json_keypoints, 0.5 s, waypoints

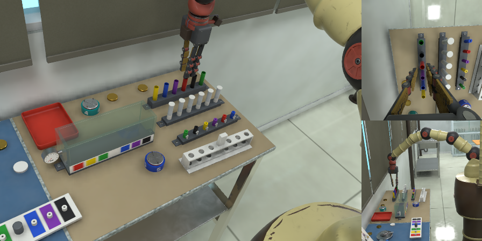R 791 -81 118, 0 0 -100, -99 -17 0, 26. Camera 0 447 782, 59 -41 -69, -43 -89 16
{"arm": {"points": [791.2, -81.2, 238.0, 813.5, -77.1, 117.9, 768.4, -84.7, 118.0]}}

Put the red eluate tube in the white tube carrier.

{"arm": {"points": [792.0, -84.2, 200.8, 806.4, -81.4, 80.8, 777.1, -86.3, 80.8]}}
